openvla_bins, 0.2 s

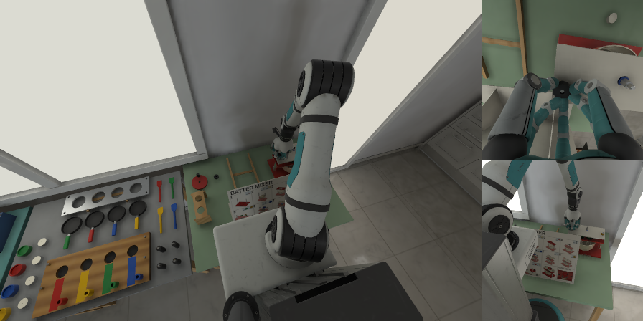R 222 -29 1007, 0 57 82, 86 42 -29, 22, tips 0 -24 147, 20 4 144, 11 14 145, -7 13 145, -14 8 142. Base. Camera 1795, 0 -56 -83

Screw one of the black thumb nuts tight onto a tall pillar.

128 128 128 129 157 171 11 128 128 128 128 128 128 128 128 128 128 128 128 128 128 128 128 128 128
